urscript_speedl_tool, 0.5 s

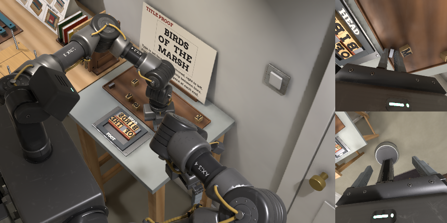R 54 1088 613, 0 100 0, 51 0 -86, 110. L -12 1471 1074, 0 100 0, 99 0 14, 17. Camera 2347, 1 79 62, 100 -1 0

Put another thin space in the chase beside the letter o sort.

speedl(in_tool([0.000, 0.000, 0.000, 0.00, 0.00, 0.00]), a=5) # right
rq_move(0) # right
speedl(in_tool([-0.001, 0.000, -0.006, 0.00, 0.00, 0.00]), a=5) # left
rq_move(255) # left
